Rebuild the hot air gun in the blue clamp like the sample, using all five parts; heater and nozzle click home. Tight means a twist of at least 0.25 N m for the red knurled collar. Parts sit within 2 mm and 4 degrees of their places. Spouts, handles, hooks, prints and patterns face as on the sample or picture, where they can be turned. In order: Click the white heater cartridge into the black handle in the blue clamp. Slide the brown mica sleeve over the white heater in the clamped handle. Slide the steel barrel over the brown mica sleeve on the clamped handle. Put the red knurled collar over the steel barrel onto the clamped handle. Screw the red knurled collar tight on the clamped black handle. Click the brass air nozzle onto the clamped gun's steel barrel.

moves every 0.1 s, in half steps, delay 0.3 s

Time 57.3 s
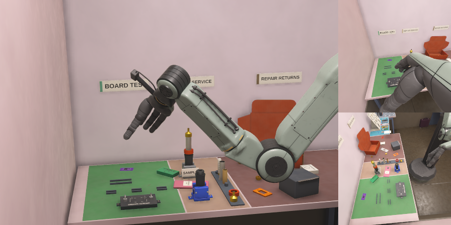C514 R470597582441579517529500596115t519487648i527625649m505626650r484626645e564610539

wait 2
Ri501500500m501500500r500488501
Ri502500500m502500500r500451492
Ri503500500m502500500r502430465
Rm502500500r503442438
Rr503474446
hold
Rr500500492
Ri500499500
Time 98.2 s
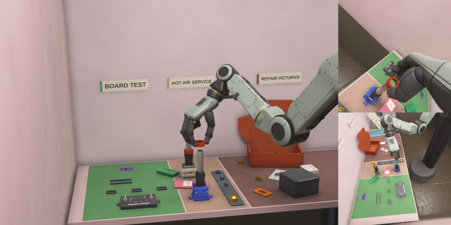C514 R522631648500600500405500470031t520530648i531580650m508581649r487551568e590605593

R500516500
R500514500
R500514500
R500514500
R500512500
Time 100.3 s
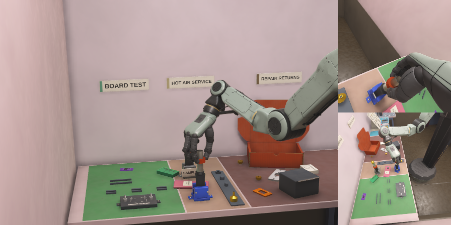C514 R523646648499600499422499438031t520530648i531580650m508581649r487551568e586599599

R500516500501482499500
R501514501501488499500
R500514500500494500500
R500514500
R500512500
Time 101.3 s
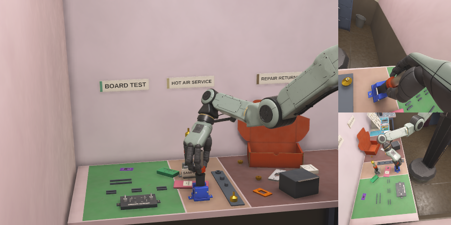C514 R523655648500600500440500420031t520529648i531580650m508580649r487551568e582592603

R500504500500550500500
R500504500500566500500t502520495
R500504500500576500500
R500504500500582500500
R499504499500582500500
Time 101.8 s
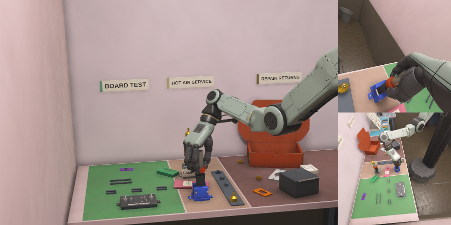C514 R523655648500600500420500440031t521529649i531580650m509580649r487551568e589603595

R499504499500580500500
R499504499500578500500
R499504499501574501500
R499504499501570501500
R500504500500570500500
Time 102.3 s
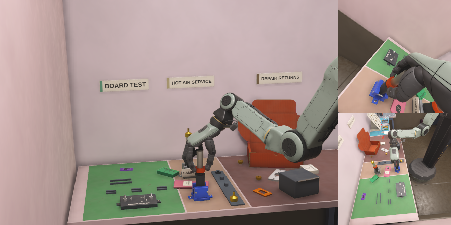C514 R523655648500600499401500512031t521529649i531579650m509580649r487551568e598617577

R500504500501568499500
R499504499501566499500
R499502499500564500500
R500504500500564500500
R500504500501566499500
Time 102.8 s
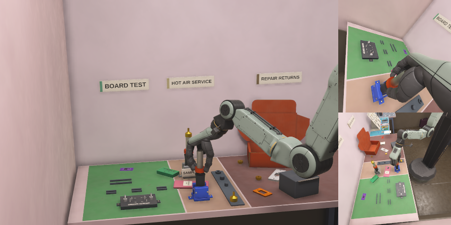C514 R523655648500600500429500570031t520529649i531579650m509580649r487551568e599621566

R499502499501566499500
R497504500500568500500
R499504501500572500500
R500502500499576499500
R500502500499578499500
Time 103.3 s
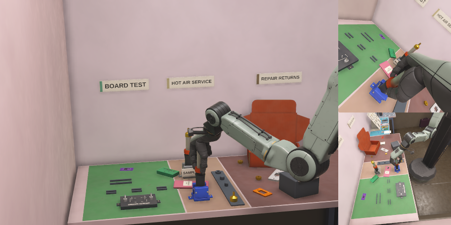C514 R523655649499600500483500599031t520529648i531579650m509580649r487551568e593620564

R499502501500580497500
R499502499500578497500
R500502500500572500500t502513497i499493498m500495498
R500502500500556500500t500503500i500498500m500499500
R500502500499536499500t500499500i500501500m500501500
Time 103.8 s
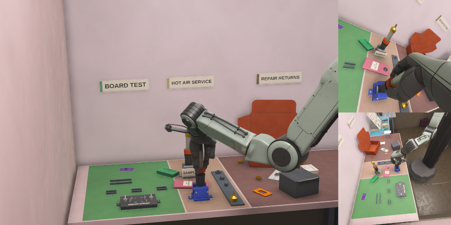C514 R523655649499600500553500585031t520529648i531579650m509580649r487551568e577611571

R499502499499516499500
R499504499500500500500t501500500i500501500m500501500
R500502500500484500500t501499500i500501500
R500502500500468500500t501496500i500504500m500503500
R500502500500448500500t501495500i499508500m500506500r500498504
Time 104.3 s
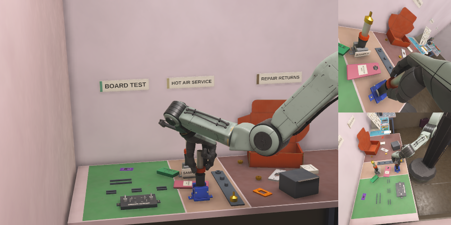C514 R523655649500600500579500561035t519527649i531581650m509582650r487551568e570605575

R500502500500430500500t500497500i500506500r500497507
R501500499500422500500t500501500i500503500r500497508
R501500499501422501500t500501500r500499507
R500500500500424503500
R500500500500428503500m500499500r500501503
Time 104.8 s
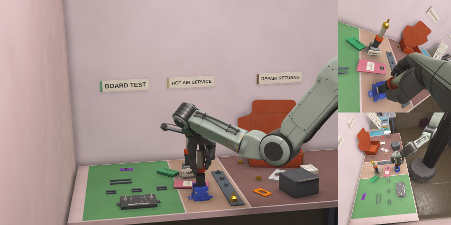C514 R522656649500600500543500590046t520523649i531588650m509588650r487549573e582615567

R501500501501430501500
R501500501501432501500r500500501
R500498500499436501500
R500498500499438501500
R500500500500436503500
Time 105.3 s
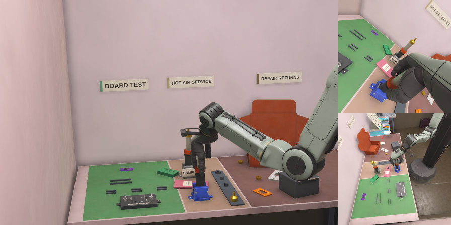C514 R522656648500600500474500596044t520524649i531588650m509588650r487549579e596621563

R500502500499436501500
R501500501499436501500
R501500501499434501500
R500500500499434501500
R500500500499432501500
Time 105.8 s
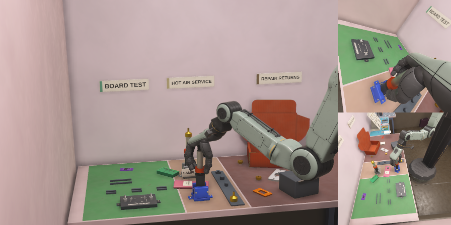C514 R522655648500600500423500563044t520524649i531588650m509587650r487548580e599621568

R501500501500428500500
R501498501500424500500
R500498500497422500500
R501500501499418499500
R500498500499420499500
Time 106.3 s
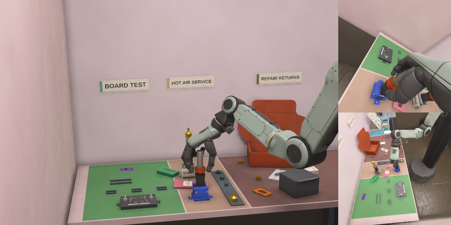C514 R523656648500600501400500501044t520524649i531588650m509587650r487548580e596614582

R500498500499426499500
R500498500499436499500t500503500i500496500m500497500
R500496500499450499500t500505500i500494500m500495500
R500498500499468499500i500494500
R501498499t500504500i500494500m500495500
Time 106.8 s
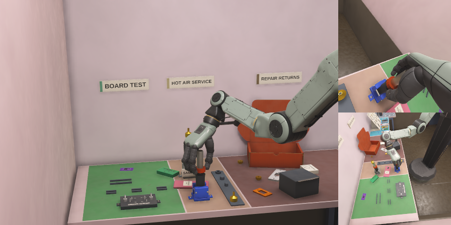C514 R523656648499600501425500433044t520524649i531588650m509587650r487548580e585597600

R501498499500498500500t499499500i500494500m500495500
Ri500499500m500499500
R500500500t500508499i499496499m499498499r500500499
R501500501500508500500t501517497i499493498m499495498r500500496
R501500501500520500500t502523494i499490497m499492497
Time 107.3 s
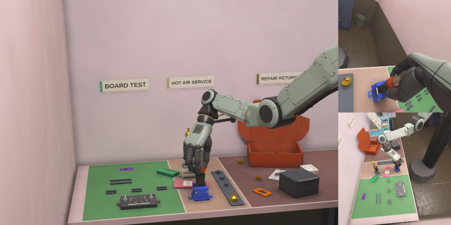C514 R523655648500600500440500420035t520527649i531581651m509581650r487548580e582592603

R500500500500536500500i499489497r500500496
R497500500500556500500t502521495i498488497m500490497r500500497
R497500500500570500500r500500497
R499500499501578501500r500501497
R500500500501582501500
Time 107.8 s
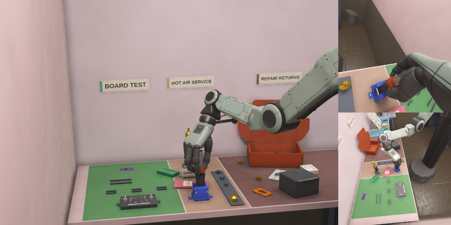C514 R523655648500600500425500434031t519530648i532580650m508581649r487548575e587601597

R500500500500580500500t503522495r500501497
R499500501500576500500
R499500501500574500500r500501497
R500500500500572500500
R499500499500568500500
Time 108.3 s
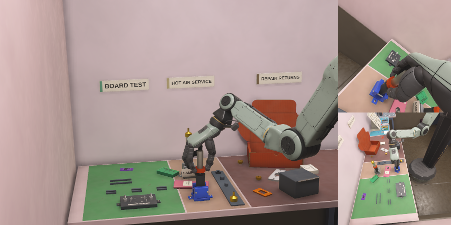C514 R523655648500600500400500504031t519529649i531580650m508580650r487550570e597616579

R500500500501566499500r500501499
R500500500501564499500
R500500500500564500500
R500500500500564500500
R500500500500564500500
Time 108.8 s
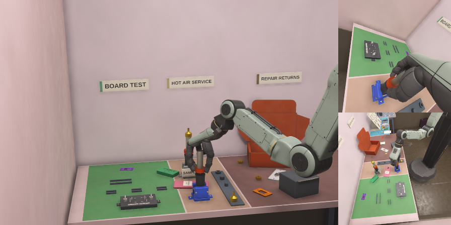C514 R523655648500600500424500565031t519529649i531580650m508580650r487551568e599621566

R500500500501562499500
R500500500501566499500t504522494
R500500500500570500500
R499500501499570499500
R499500501499574499500
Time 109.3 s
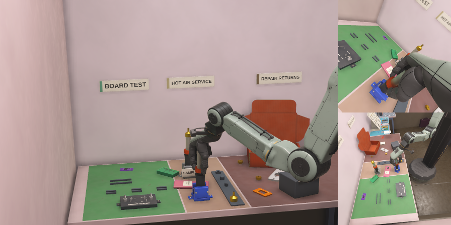C514 R523655649500600500476500597031t519529649i531580650m508580650r487551568e594621563

R499500501500578500500
R499500501499578499500
R500500500499576499500t504521495
R500500500499564499500t502510498i499495499m500496499
R500500500499546499500t500499500i499500500m500500501
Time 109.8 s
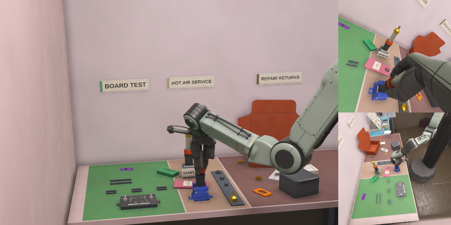C514 R523656649499600501545500589031t519529649i531580650m508580650r487551568e579613569

R500500500499528499500i500501500m500501500
hold
R499500499497492500500t501500500i500501500m500501499
R499500499499476501500t501499500i500502500m500501500
R500500500500458500500t501495500i500506500m500505500r500499501
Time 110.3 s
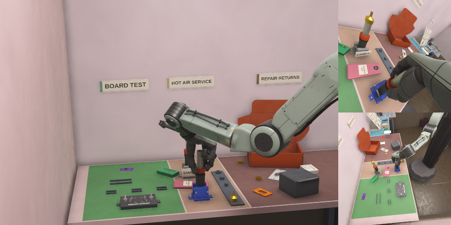C514 R523655649500600501580499560035t518527649i531581651m508582650r487551568e570605575

R500500500500440500500i500508499m500507500r500498506
R500502500500428500500t500498500i500505500r500497508
R500502500500422500500i500501500m500501500r500498508
R501500499500420500500r500499506
R503500500500424503500t500501500
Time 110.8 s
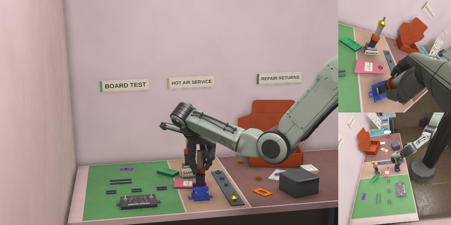C514 R522655649500600500552500586046t519523649i531588650m508588650r487550571e580613569

R500500500500428503500
R500500500501432501500r500500501
R501502501501434501500
R501502501499436501500
R501500501499438501500
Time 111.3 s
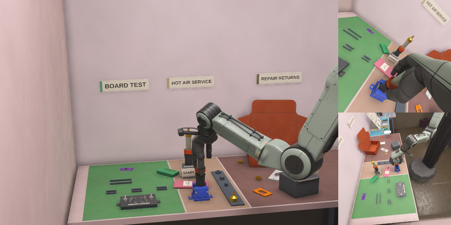C514 R522655648500600500481500598044t519524649i531588650m508588650r487548579e595621563

R500500500499438501500
R500502500499436501500
R501500501499436501500
R501500501499434501500
R500500500499432501500
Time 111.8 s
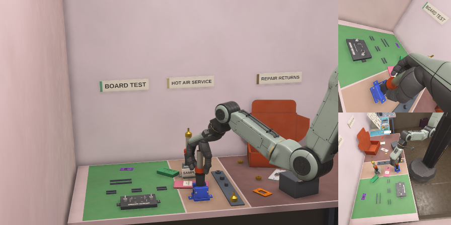C514 R522655648500600500428500569044t519524649i531588650m508588650r487548579e599621567

R501500499499430501500
R500500500499426499500
R501500501499424499500
R501500501497420500500
R501500501497418500500
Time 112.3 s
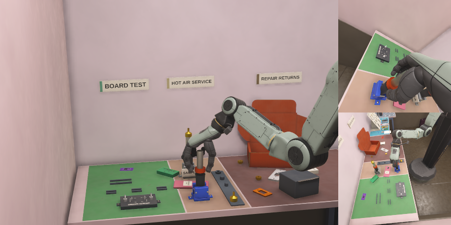C514 R522656648500600501400499510044t519524649i531588650m508588650r487548579e597615580

R500498500499422499500
R500498500499428499500t500502500i500497500m500499500
R500498497499442499500t500505500i500494500m500495500
R501498499500458500500t500506500i500494500m500495500
R500498500500478500500t500501500i500493500m500495500
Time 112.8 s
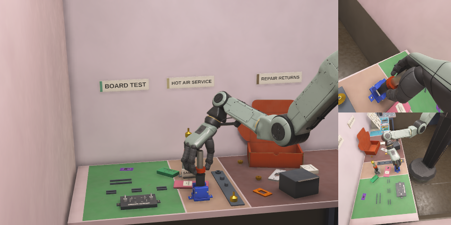C514 R523656649499600501421500439044t519524649i531588650m508588650r487548579e586599599

Ri500493500m500495500
R500498500i500498500m500495500
R500498500500500500500m500498499
Rt500509498i499494498m500498498r500501499
R501500501500512500500t501516497i499490498m500495498r500500497
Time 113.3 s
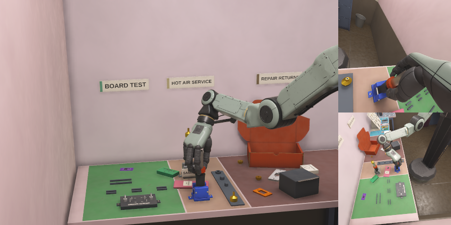C514 R523656648499600500440500420035t520526649i531580651m508581650r487548579e582593603

R501500501500526500500t501517496i499490497m500494498r500500496
R500500500500544500500m500493498
R499500501500562500500r500500497
R500500500500574500500r500500497
R500500500500580500500t502517496i498489497m499492497r500500497
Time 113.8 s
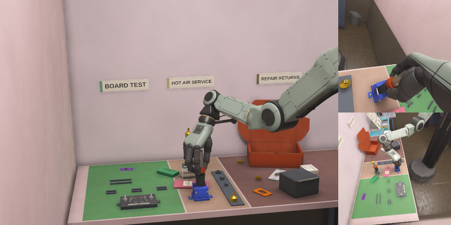C514 R523656648500600500429500429032t519529649i532579650m508580650r487548576e586599599

R500500500500580500500t502520495i498488497m499491497r500501497
R500500500500578500500t503521495r500501497
R500500500500576500500m500491497r500501497
R500500500500574500500r500501497
R500500500501570499500
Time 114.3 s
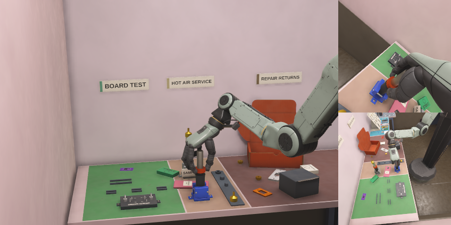C514 R523656648500600499400500494031t519529648i532579650m508580649r487549571e596614581

R500500500501568499500
R499500499501566499500r500502499
R499500499500564500500
R500500500500564500500
R500500500501564499500
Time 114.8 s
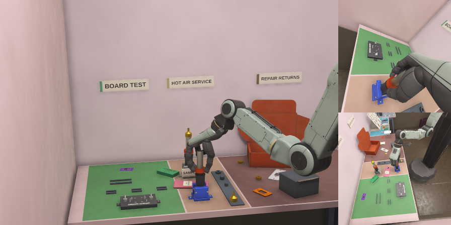C514 R523656649500600500420500559031t519529649i532578650m508580649r487550568e599621567

R499500499501564499500
R499500499500564500500
R499500499499566499500
R499500499499570499500
R499500499499572499500
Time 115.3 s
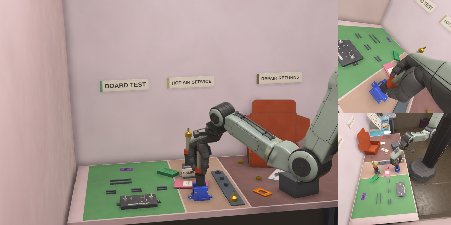C514 R523656649499600500469499595031t519529649i532578650m508580649r487552567e595621563

R499500499499576499500
R499500499499578499500
R497500500499578499500t505521495
R497498500497574497500t504516497i498491498m500493498
R499498499497558497500t501506499i499497499m500498499
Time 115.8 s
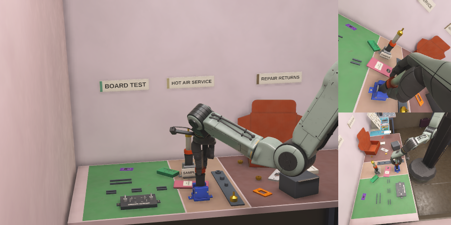C514 R523656649499600501537500593031t519529649i532578650m508580650r487552567e581614568

R497498500499538499500t499500500i500501500m500501500
R499498499497518500500t500499500
R499500499497502500500i500501500
R500500500497486500500t501499500m500500499
R499500499499472499500t501497500i500503500m500502500
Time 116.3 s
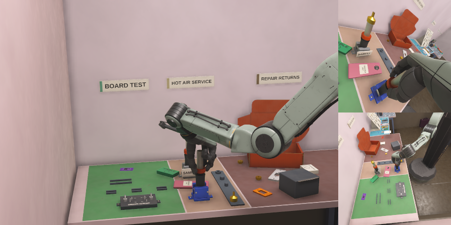C514 R523656649500600501579499561034t517527649i532580650m508582650r487552567e570605575

R499500499500452500500t501494500i500507500m500506500r500498503
R500502500500432500500t501496500m500507500r500497507
R503502500500424500500t501500500m500504500r500497508
R501500499500422500500i499501499m500501500r500499507
R501500499500424500500m500499500r500500505
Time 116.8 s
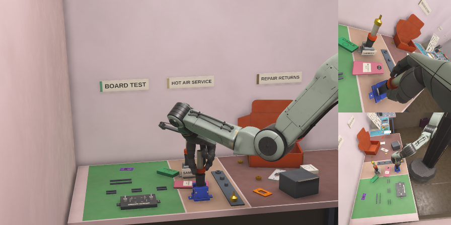C514 R522656649500600500559500581044t519523649i532585651m508586650r487551569e578612570

R501502499500426503500t500501500r500500504
R500502500500428503500
R500500500500432500500
R503500500499436501500
R501502501499436501500
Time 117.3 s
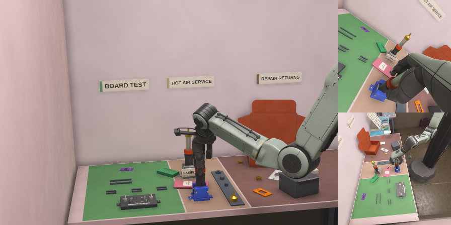C514 R522656648500600500489500599044t519524649i531587650m508588650r487548579e594620563

R500502500500436503500
R500500500499438501500
R500500500499438501500
R500500500499436501500
R501502501499434501500
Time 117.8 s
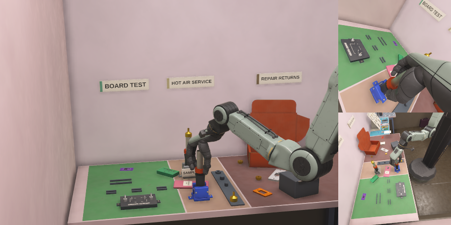C514 R522656648500600500433500574044t519524649i531587650m508588650r487548580e599621566

R501500501499434501500
R500500500499432499500
R500500500499428499500
R500500500497424500500
R503500500497420500500
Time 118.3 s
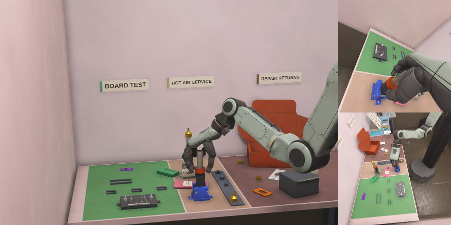C514 R522656648500600501402499520044t519524649i531587650m508588650r487548580e598616577

R501500501499420499500
R500498500499424499500
R500498497499430499500t500502500i500499500m500499500
R500498497500444500500t500505500i500496500m500495500
R500498500500462500500t500505500
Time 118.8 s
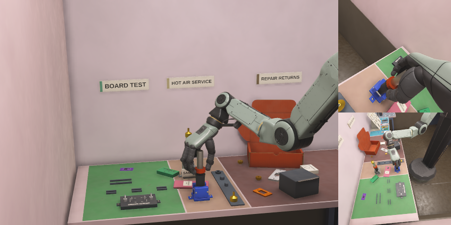C514 R523656649500600501414500448044t519524649i531587650m508588650r487548580e588602596

R501498501499480499500t499500500i500496500m500495500
Rt499499500i500496500m500495500
Ri500496500m500495500
Ri500496500m501500500
R500500500500504500500t500505499i500499500m500498499
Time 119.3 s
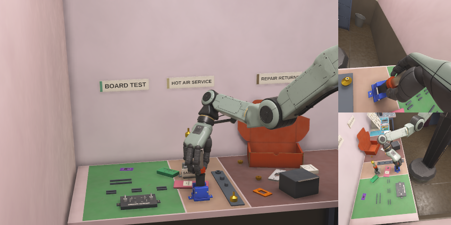C514 R523656648500600500441500420036t520527649i531583650m508582650r487548580e582592603

R501500501500516500500t501512498i499497499m500495498r500500497
R501500501500530500500t501516497i499495499m499493498r500500496
R500500500500548500500i499494498
R500500500501564501500t501514497i499493498m500492497r500500497
R500500500501574501500t502515497i499492498r500500497
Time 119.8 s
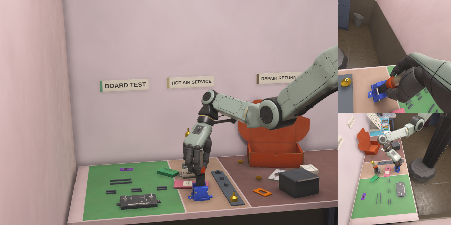C514 R523656648500600500434500425033t519529649i531581650m508581650r487548578e584596601

R499500499500580500500t502517496i499491498m500491497r500500497
R500500500500580500500t502519495i499491498m499490497r500501497
R500500500500576500500t502521495i499491498r500501497
R499500499500574500500r500501497
R499500499501570501500m500489496r500501497
